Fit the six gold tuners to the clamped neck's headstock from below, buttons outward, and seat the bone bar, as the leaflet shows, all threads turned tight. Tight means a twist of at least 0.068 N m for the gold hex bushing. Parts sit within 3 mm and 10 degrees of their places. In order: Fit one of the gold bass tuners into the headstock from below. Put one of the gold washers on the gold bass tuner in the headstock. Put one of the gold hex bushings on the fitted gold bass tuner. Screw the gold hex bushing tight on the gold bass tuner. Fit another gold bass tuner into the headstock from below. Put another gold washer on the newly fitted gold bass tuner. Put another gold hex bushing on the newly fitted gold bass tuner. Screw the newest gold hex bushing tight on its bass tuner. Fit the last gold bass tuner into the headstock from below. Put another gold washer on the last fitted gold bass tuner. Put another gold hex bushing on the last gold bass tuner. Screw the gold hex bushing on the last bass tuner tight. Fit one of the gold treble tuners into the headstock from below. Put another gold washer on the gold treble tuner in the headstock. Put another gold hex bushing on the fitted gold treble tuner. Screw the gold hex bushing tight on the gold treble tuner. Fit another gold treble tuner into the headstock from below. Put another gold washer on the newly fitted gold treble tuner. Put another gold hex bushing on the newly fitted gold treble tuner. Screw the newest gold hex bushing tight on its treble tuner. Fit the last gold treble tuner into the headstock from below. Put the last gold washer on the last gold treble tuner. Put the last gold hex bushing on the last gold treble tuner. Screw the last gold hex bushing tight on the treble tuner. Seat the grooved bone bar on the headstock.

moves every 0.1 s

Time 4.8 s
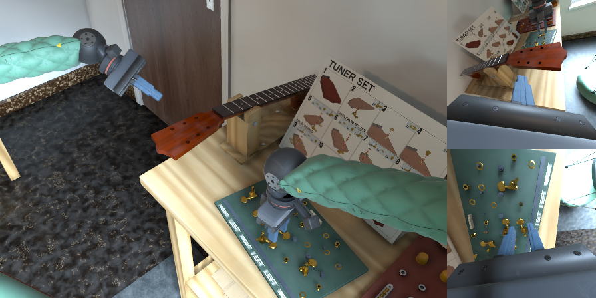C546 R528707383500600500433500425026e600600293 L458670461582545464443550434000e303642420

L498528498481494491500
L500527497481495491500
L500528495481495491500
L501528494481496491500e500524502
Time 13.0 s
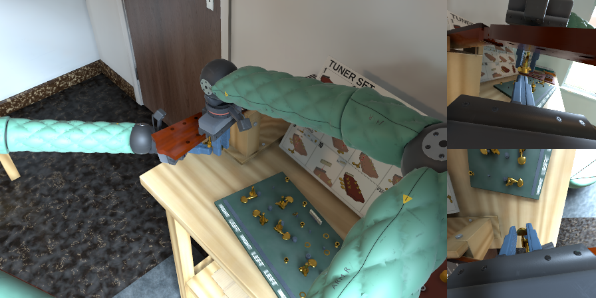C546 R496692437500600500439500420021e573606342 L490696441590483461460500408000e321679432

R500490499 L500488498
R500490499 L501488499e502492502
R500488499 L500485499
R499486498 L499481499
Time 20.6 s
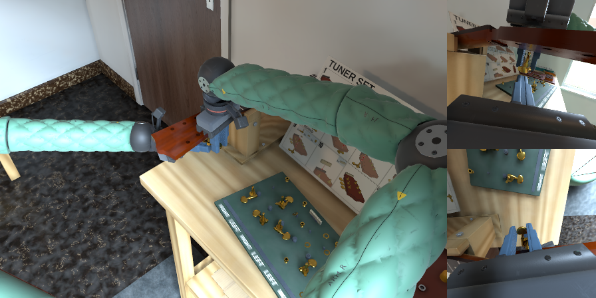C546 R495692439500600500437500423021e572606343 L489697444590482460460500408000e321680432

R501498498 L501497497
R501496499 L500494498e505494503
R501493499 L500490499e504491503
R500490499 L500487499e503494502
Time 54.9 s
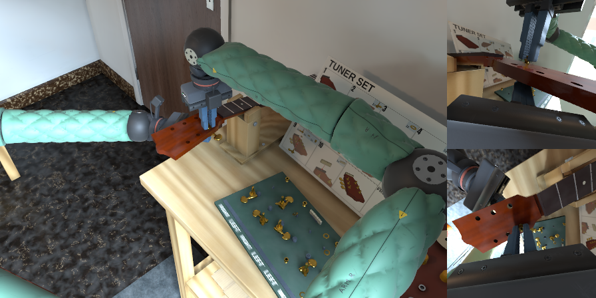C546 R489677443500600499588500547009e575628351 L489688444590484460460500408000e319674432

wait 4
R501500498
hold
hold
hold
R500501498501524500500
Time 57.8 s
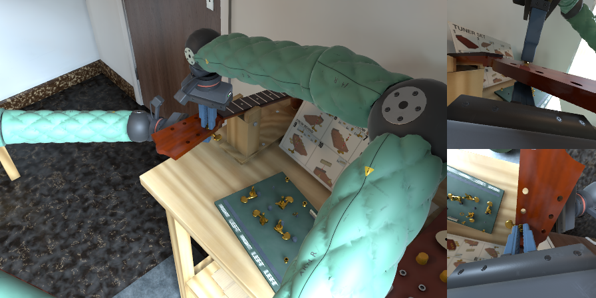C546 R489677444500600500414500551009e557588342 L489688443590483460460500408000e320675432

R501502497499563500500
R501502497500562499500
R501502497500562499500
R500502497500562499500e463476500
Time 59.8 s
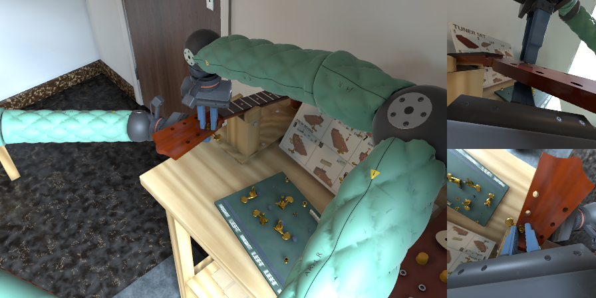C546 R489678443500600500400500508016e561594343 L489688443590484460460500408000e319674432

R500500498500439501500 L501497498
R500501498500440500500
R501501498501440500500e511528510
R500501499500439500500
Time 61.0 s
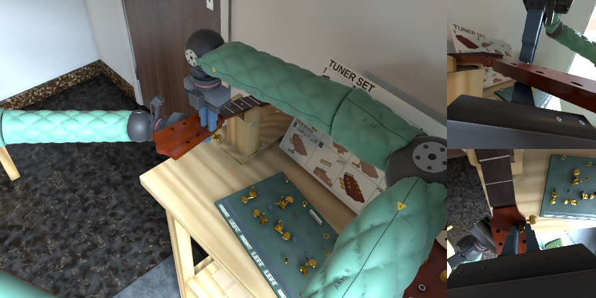C546 R489678443500600500579500439016e573620349 L489688443590483460460500408000e320675432

R500501499500442500500e502520507
R500500499500457500500
R500500498500478500500 L500496498
R500500498
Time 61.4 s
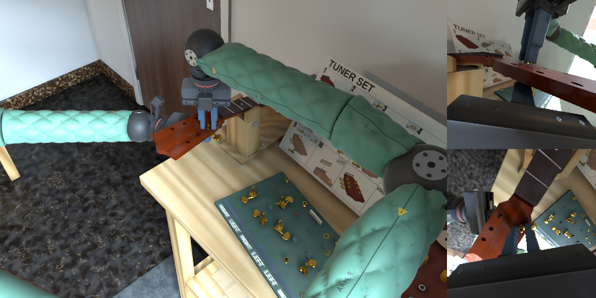C546 R489678443500600500600500494016e574625351 L489688443590483460460500408000e319675432

hold
R501500498501501500484
L501497499
R501500498500500500500
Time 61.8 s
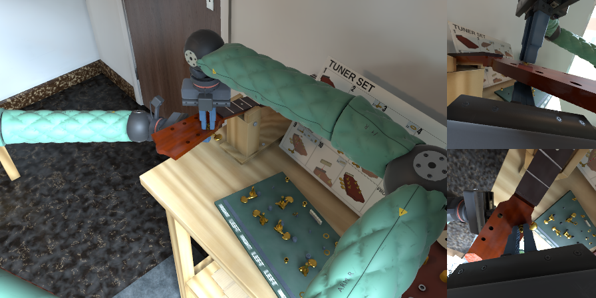C546 R489678443500600500600500495010e575625350 L489688443590483460460500408000e319675431

L501497498
hold
R501500498500514500500
R501500498500536500500e495492501
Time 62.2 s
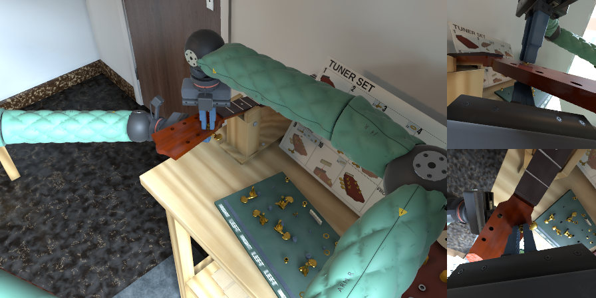C546 R489678443500600500599500488009e574625350 L489688443590483460460500408000e319675432

R501500498500551500500
R501500498500556499500
R501500498500556499500e492484500
R501500498500556500500
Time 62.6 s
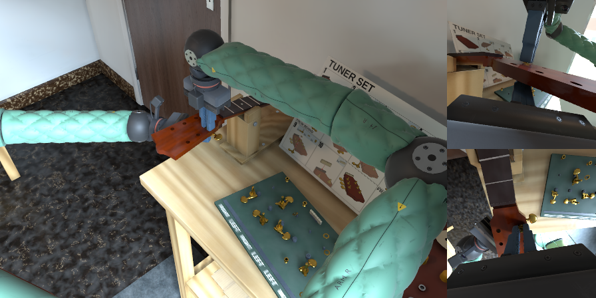C546 R488678443500600500565500424009e573619349 L489688443590483460460500408000e319675432

R501500498500557500500
R501500498500557500500e491485500
R501500498499557499500
R501500498499556499500
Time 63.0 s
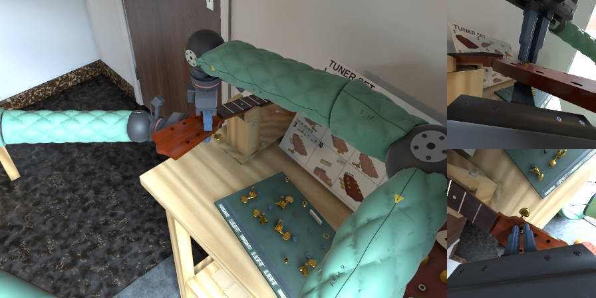C546 R488678443500600500489500401009e570611347 L489688443590483460460500408000e320675432

R501500498500556499500e489482500 L501496498
R501500498500557500500
R501500498500557500500e487480499
R501500498500557499500
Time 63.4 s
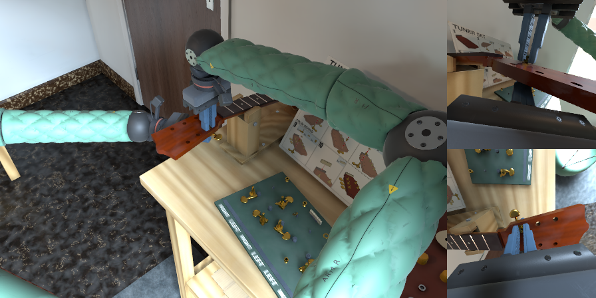C546 R489678444499600500421499439009e567603345 L489688443590484460460500408000e320674432

R501500498500557499500 L500497499
R501500498500556499500e483481500
R501500498500556500500
R500500498499557499500e479478499
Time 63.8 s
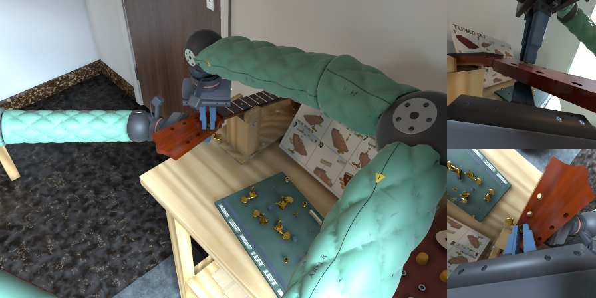C546 R489678444499600500401499515009e561594343 L489688443590483460460500408000e320675432

R500500498499556499500
R500500498500556499500
R500500498500555500500e477479499
R500500498500557500500
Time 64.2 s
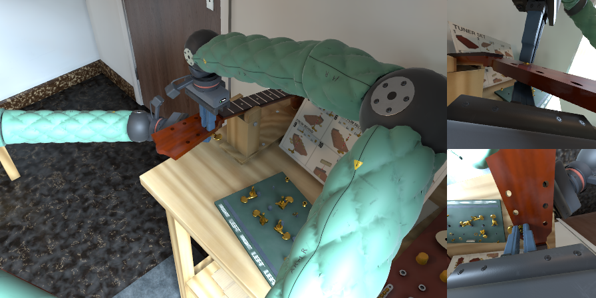C546 R489678444500600500442500581009e553583341 L489688443590483460460500408000e320675432

R500500498500557500500
R500500498500555499500
R500500498500557500500
R500500498500555500500e465481501
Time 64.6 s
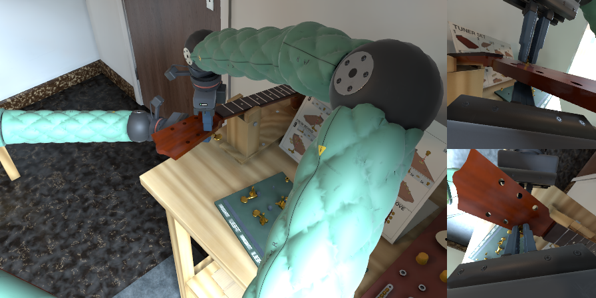C546 R489678443500600500520500598009e541573339 L489688443590483460460500408000e320675432

R501500498500542500500 L501496498
R501500498500520500500
hold
L501497498
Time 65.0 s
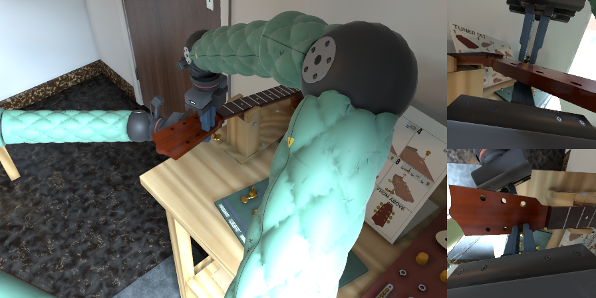C546 R489678443500600500555500584009e534568338 L489688443590483460460500408000e320675432

R501499498500499500510
R500500498500484500507
R500500498500461500500
R501499498500445500500
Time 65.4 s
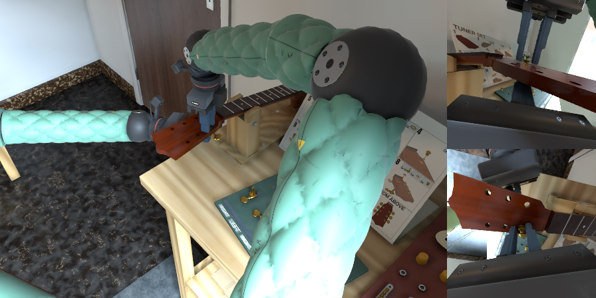C546 R488678443500600500532500595016e538571338 L489688443590483460460500408000e320675432

R501500499500440500500
R500500499500438500500e530533513
R500501498500438500500
R500500498500439500500
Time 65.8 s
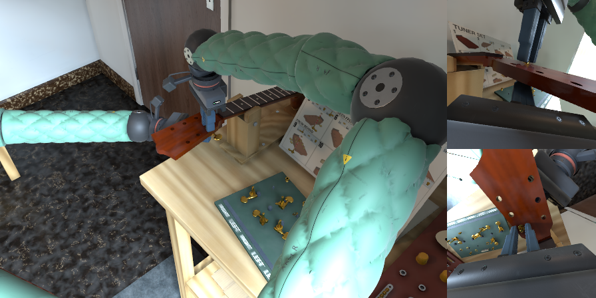C546 R489678443500600500448500586016e552582341 L489688443590483460460500408000e319675432

R500500498500440500500e522532511
R501500499500440501500 L501496498
R500500498500439501500e518530510
R501501498501440500500
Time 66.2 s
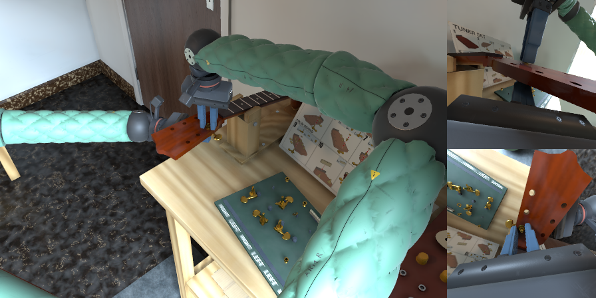C546 R489678443500600499401500517016e561594343 L489688443590483460460500408000e319675431

R500500498501438500500
R500500498500439500500e512529510
R501500499500439500500 L501497499
R500500499500440500500e509526509
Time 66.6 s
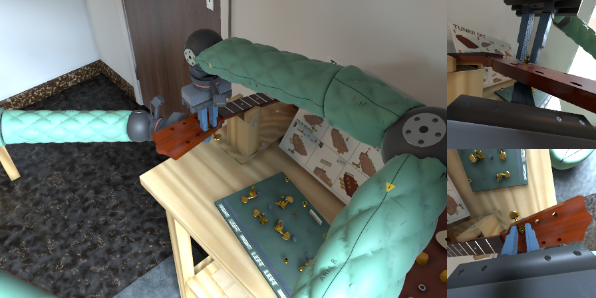C546 R489678443501600500425500434016e567604346 L489688443590484460460500408000e319675432

R500501498500440501500
R500500498500440501500e507525509
R501501498500442500500
R500500498500441500500
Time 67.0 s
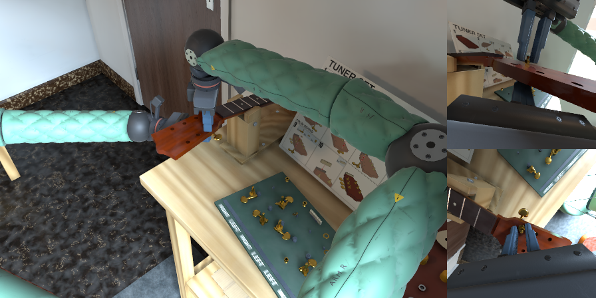C546 R489678443500600500500500400016e571613348 L489688444590483460460500408000e319675432

R500500499500441500500e503521508
R500500499500442500500
R500500498500442500500
R500501498500442500500e503520506
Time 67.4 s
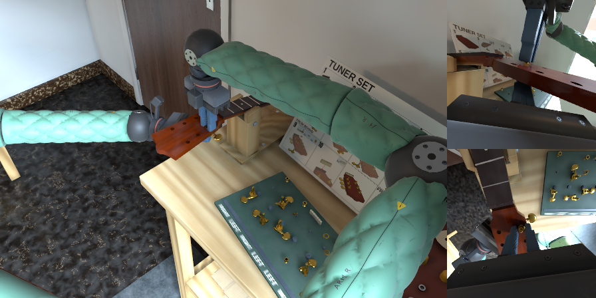C546 R489678443500600500574500433016e573621349 L489688444590483460460500408000e319675432

R501500498500442500500
R500500498500449500500
R500501499500470500500 L500496498
R500500499500489500500
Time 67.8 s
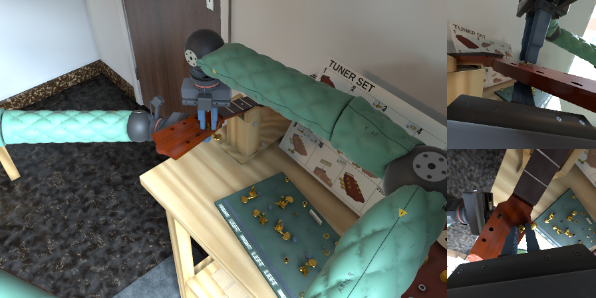C546 R489678443500600500600500494016e575626351 L489688444590483460460500408000e319675431

hold
L501496498
R500500498500500500484
hold
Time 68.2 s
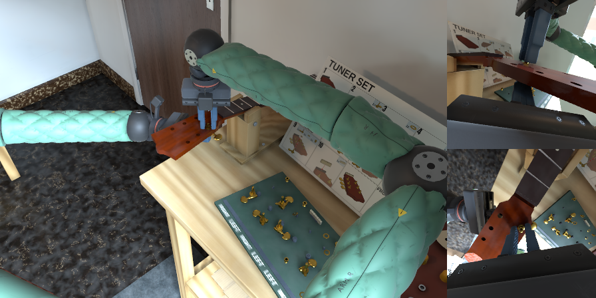C546 R489678443500600500600500495016e574626351 L489688443590484460460500408000e319675431

L501497498
hold
hold
hold
R501500498501507500500e499500501
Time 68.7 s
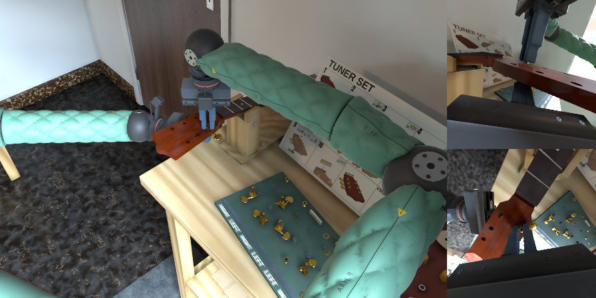C546 R488678443500600500600500495009e574626351 L489688443590483460460500408000e319675432

R501500498501528500500
R501500498500548500500e495488500
R501500498500557500500
R501500498500558500500
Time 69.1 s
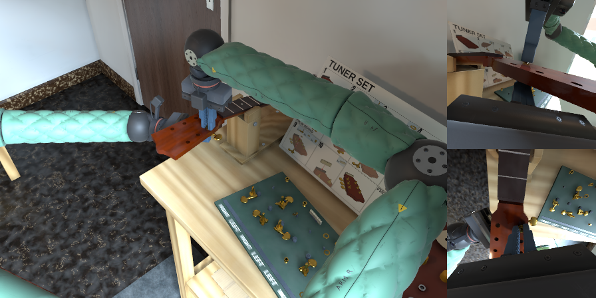C546 R489678443500600500582500442009e574621350 L489688443590483460460500408000e319675432

R501500498500558500500e493487500
R501500498500559500500
R501500498500558499500e491483499
R501500498500558499500
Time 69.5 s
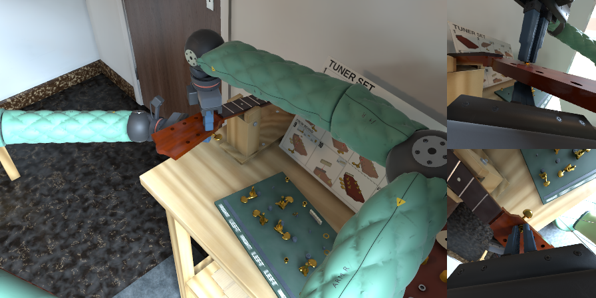C546 R489678443500600500513500401009e572614348 L489688443590483460460500408000e319675432

R501500498500559500500e489482500
R501500498500559500500 L501496498
R501500498500558500500
R501500498500560499500e486481500
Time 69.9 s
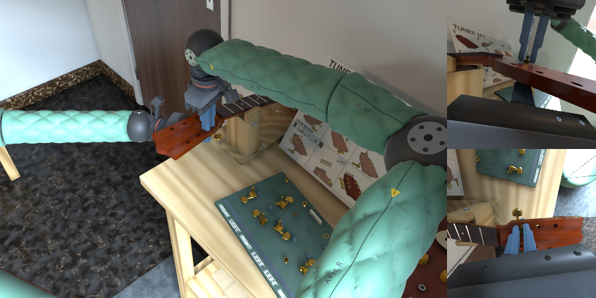C546 R489678443500600500435500424009e568606346 L489688443590483460460500408000e320675432

R501500498500561499500
R501500498500561499500e483478499
R501500498500561500500
R501500498500561500500e480477499 L500497499
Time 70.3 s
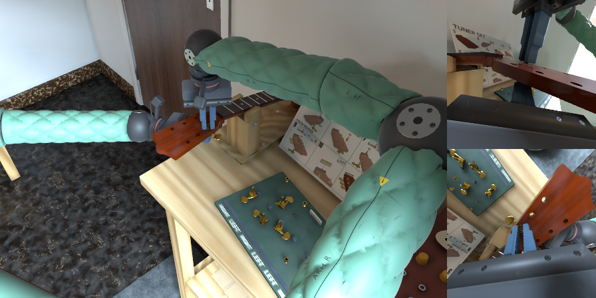C546 R489678443500600500400500501009e563596344 L489688443590484460460500408000e319675432

R501500498499560500500
R501500498499560499500
R501500498500560499500e474476500 L501497498
R501500498500561499500
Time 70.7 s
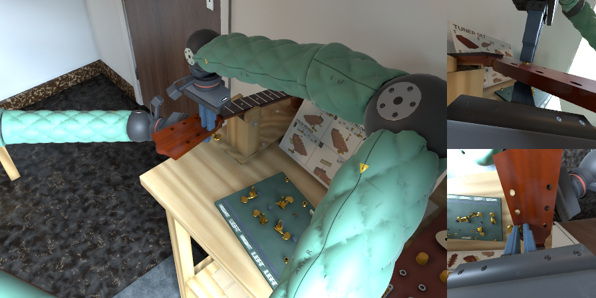C546 R489678443499600500436500576009e555585341 L489688444590483460460500408000e319675431

R500500498500562499500 L501497498
R501500498499562500500e467477500
R501500498500560500500
R501500498500559499500
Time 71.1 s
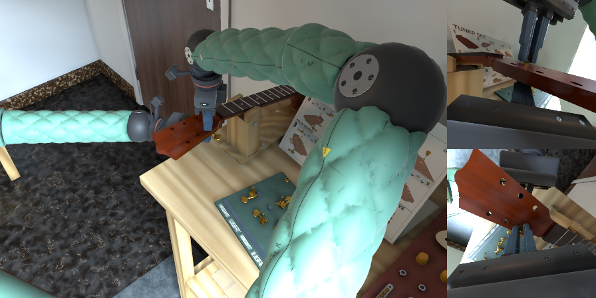C546 R489678443499600500507500600009e542574339 L489688443590483460460500408000e320675432

R501500498500544499500
R501500498500520499500
hold
R501500498500500500500
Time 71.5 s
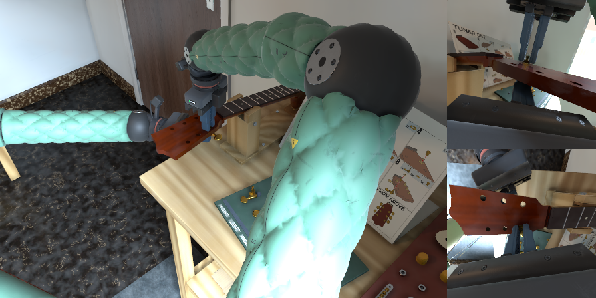C546 R489678443500600500554500584009e535568338 L489688443590483460460500408000e320675432

R501500498500499500510
R501500498500482500507
R501500498500459500500
R501500498500443500500 L501496498
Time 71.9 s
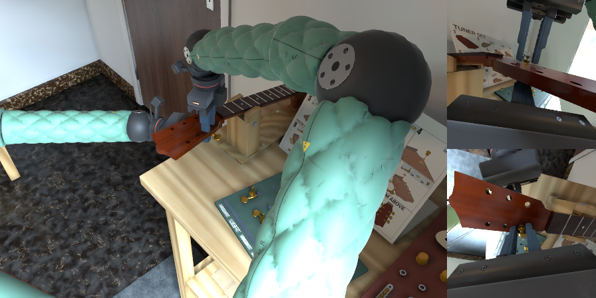C546 R489678443500600500530500595018e540572338 L489688443590483460460500408000e320675432

R500500499500440500500
R499500499500439500500
R499500498500440500500e525531512
R501500498500439500500
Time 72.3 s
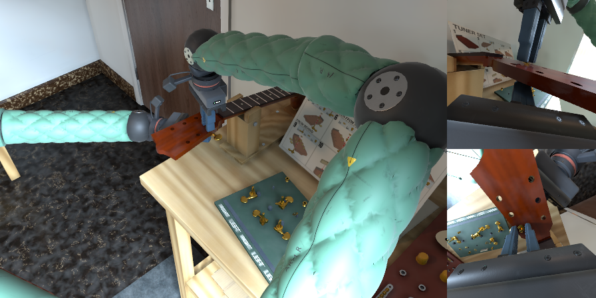C546 R489678444500600500447500585016e553584341 L489688443590484460460500408000e319675431

R500500498500439500500
R501500498500439501500e520532511
R500500498500439501500 L501497498
R500500498501439500500
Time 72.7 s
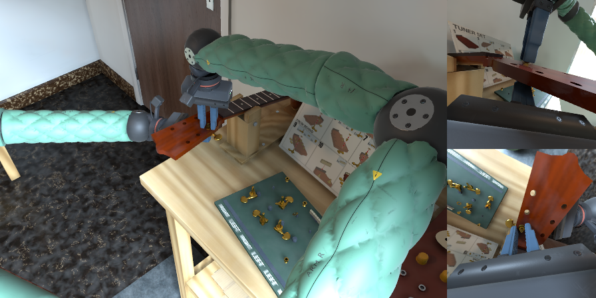C546 R489678443500600499403500525016e562595344 L489688443590484460460500408000e319675431

R500501498501439500500e513529510
R500500498500438500500
R501500499500438500500e510528510
R500501499500439500500
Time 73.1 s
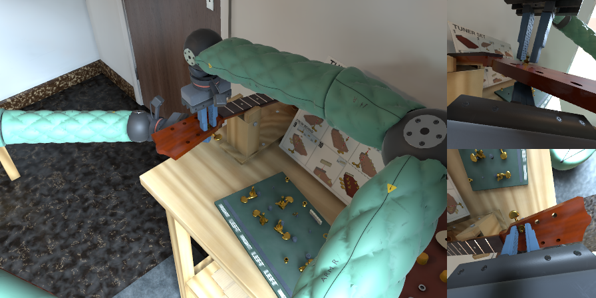C546 R489678443501600500426500433016e568605346 L489688443590483460460500408000e319675432

R500500498500442501500e507525509
R500500498500442500500
R501500498500442500500e505522508
R500501498500442500500
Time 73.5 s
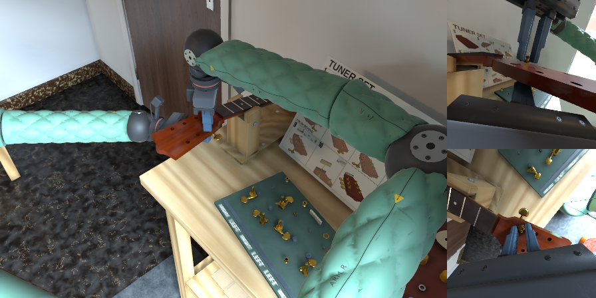C546 R489678443501600500500500400016e571613348 L489688443590483460460500408000e319675431

R500500499500442500500
R500501499500442500500e503521507
R501500498500443500500
R500499498500443500500
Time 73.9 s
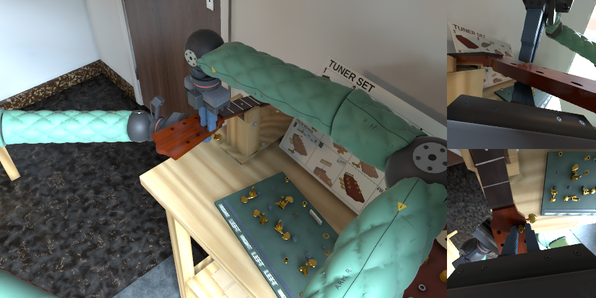C546 R489678443500600500574500433016e574621349 L489688443590483460460500408000e319675432

R500501498500443500500e501518507 L501496498
R500501499500448500500
R501500498500469500500
hold
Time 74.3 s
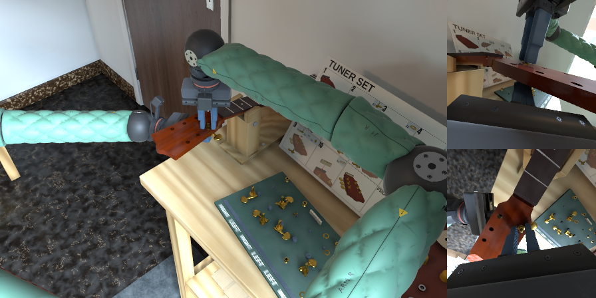C546 R489678443500600500600500494016e575626351 L489688443590483460460500408000e319675432

R500499498
hold
L500497499
R500500499500500500484
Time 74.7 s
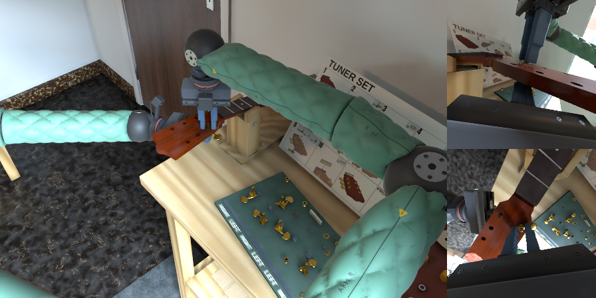C546 R489678443500600500600500495016e575626351 L489688443590484460460500408000e319675432

hold
hold
L501497498
R501500498500501500500
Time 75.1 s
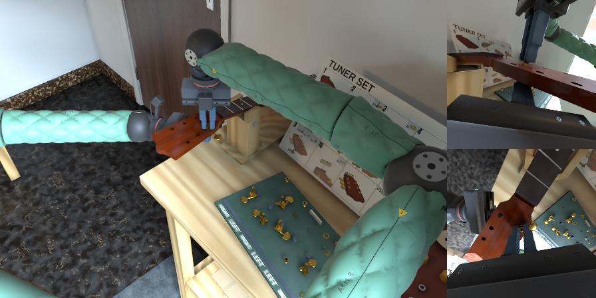C546 R489678443500600500600500495009e574626351 L489688443590483460460500408000e319675431

R501500498500517500500
R501501498500539500500e496492500
R500501498500554500500
R500501498500556500500
